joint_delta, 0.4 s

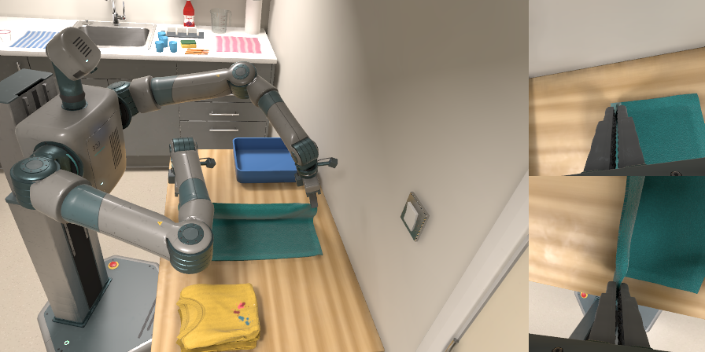R joints 84 15 -83 132 -89 87 100, 349 31 900, -10 16 -98, 27 -95 -18, 4. L joints 107 13 -125 70 97 -69 70, 791 151 900, 25 21 -94, 29 -95 -14, 4. Torso joints 632. Base. Camera 704 -914 1798, -7 79 -61, 98 16 8

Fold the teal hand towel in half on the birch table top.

R469587510526495476436499 L472443513457456477536499
